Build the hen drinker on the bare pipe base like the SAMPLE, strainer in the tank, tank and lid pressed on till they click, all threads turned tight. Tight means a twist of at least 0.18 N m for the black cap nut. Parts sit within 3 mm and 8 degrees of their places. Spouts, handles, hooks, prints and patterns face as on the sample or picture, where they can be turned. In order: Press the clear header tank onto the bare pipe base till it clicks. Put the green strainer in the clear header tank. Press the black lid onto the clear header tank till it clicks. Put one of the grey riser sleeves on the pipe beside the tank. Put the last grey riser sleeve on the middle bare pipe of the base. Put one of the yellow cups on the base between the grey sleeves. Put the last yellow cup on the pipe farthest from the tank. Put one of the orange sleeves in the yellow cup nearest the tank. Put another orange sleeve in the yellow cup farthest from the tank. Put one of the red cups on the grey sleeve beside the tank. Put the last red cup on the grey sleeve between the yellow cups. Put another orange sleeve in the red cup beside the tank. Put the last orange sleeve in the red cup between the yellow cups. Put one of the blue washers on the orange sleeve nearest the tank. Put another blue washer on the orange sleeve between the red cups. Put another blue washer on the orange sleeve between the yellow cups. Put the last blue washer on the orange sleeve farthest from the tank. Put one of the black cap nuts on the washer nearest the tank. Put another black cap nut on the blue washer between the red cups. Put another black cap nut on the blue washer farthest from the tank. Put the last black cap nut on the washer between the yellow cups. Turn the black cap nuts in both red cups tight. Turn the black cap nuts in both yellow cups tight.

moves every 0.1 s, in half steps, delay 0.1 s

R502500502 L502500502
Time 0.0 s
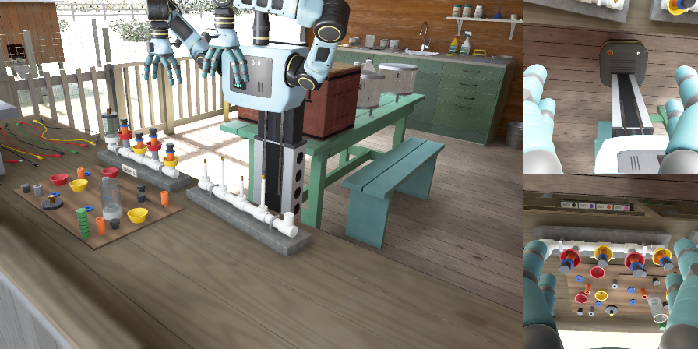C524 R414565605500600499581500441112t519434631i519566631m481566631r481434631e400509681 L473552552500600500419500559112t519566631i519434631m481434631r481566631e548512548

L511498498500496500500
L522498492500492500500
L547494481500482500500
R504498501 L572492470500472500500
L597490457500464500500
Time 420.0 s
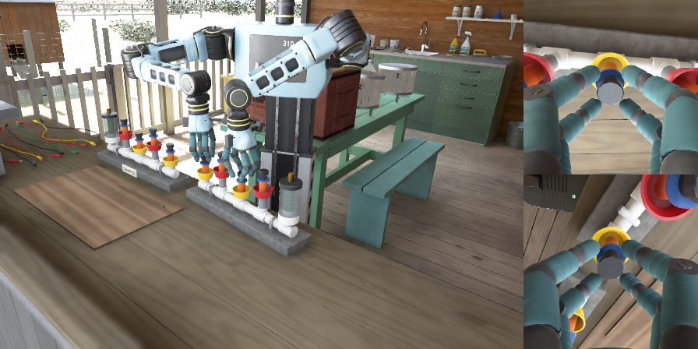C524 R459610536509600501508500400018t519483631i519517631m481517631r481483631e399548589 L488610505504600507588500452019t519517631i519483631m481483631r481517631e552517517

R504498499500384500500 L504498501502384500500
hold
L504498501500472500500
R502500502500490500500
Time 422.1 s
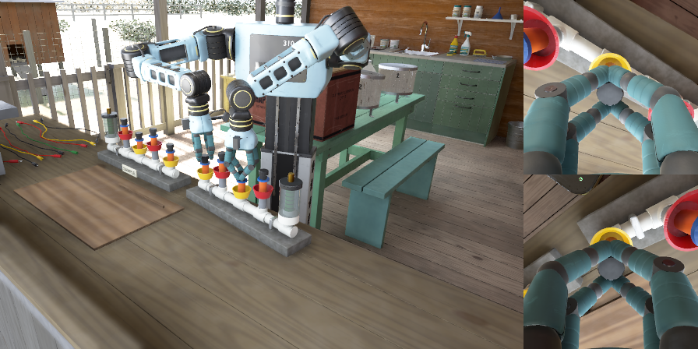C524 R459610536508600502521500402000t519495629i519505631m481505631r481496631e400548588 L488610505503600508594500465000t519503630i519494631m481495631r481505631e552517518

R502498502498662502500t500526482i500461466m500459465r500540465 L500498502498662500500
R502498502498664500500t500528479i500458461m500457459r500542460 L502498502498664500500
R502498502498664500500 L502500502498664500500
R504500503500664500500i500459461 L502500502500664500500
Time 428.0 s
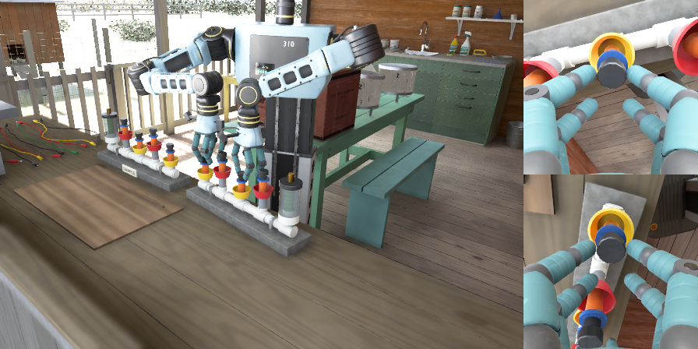C524 R463609534500600500552500585025t518480631i519522631m481521631r481480631e406561584 L492610508500600500450500587026t519521631i519479631m481479631r481520631e563525513

Rt500501500i500496500m500496500 Lt500501500i500505500m500505500r500495500
Ri500501500m500496500r500505500 Lt500501500i500500499m500505500r500495500
Rm500496500r500504500 Lm500505500r500495500
Rm500496500r500504500 Li500499500m500505500r500495500
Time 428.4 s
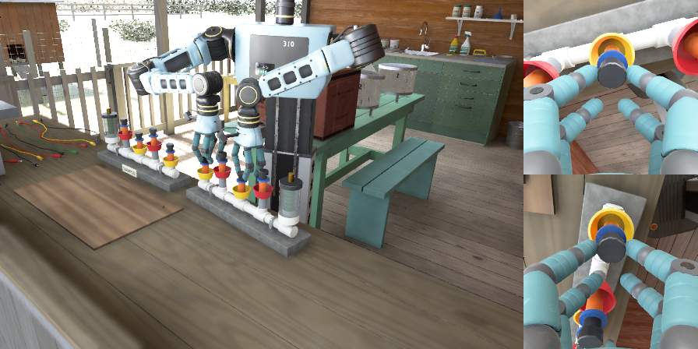C524 R463609534500600500552500585023t518481632i519520631m481517631r481484631e406561584 L492610508500600500450500587023t519521631i519482632m481485631r481515631e563525513

Rm500496500r500505500 Lm500505500r500495500
Rm500496500 Lm500505500r500495500
Rm500496500r500505500 Lm500505500r500495500
Rm500501500r500505500 Lm500505500r500495500
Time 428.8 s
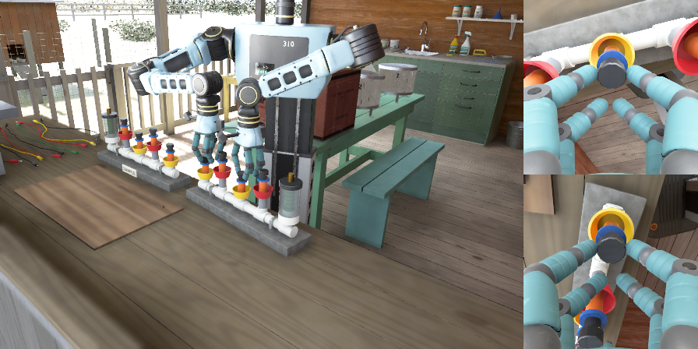C524 R463609534500600500552500585024t518481632i519521631m481513631r481490631e406561584 L492610508500600500450500587025t519521631i519480631m481490631r481509631e563525513

Rr500505500 Lt500493498i500512496m500510495r500490495
Rt500507497i500491497m500492497r500507496 Lt500479492i500531485m500527483r500473483
Rt500520492i500472488m500473486r500524485 Lt500469483i500543470m500539466r500461466
Rt500530484i500458474m500460471r500535470 Lt500468481i500545466m500540462r500459462
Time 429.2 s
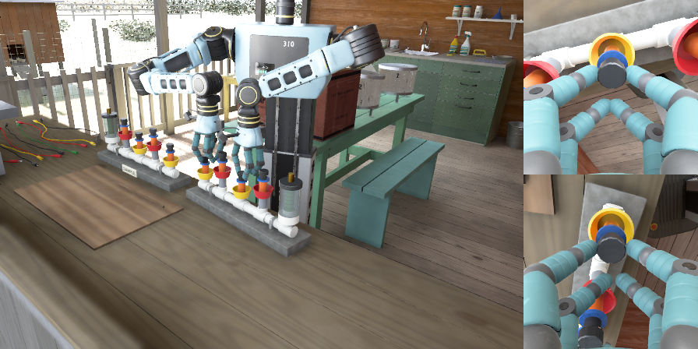C524 R463609533500600500552500585023t518482631i519520631m481512630r481495630e406561584 L492610508500600500450500587020t519519631i519483631m481494630r481505631e563525513

Rt500532481i500456468m500460466r500537466 Lt500469482m500540463
Ri500456468 Lr500460463
L504498503500502500500
R502498502500504502500 L504498501500506500500
